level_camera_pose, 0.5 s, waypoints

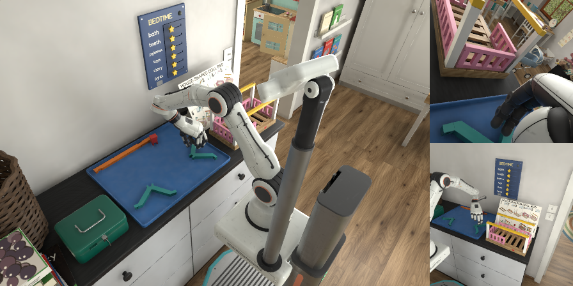R -93 1021 1132, 0 100 0, 100 0 1, 30, tips 21 41 177, 34 92 178, 9 92 178, -14 57 94, -31 55 85. Base. Camera 1086, 1 67 75, 100 -2 0
R477755533500600500600500501030t500500500i500500500m500500500r500500500l500500500 B500500500

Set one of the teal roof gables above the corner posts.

R477765533500600500600500499029l501501499
